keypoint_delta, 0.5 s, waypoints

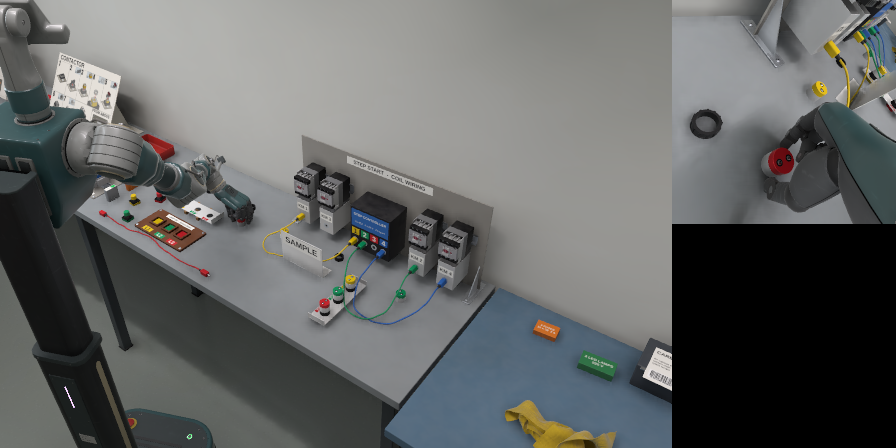R -339 1234 1652, 0 100 -1, 96 0 -27, 23, tips 15 20 124, 15 73 126, 6 43 72, -10 40 62, -21 39 56. Base. Camera 1255, -1 61 80, 100 2 0

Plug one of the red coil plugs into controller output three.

R488430486496500500505500498t499500500m500500503r500500504l500499503 B500500500
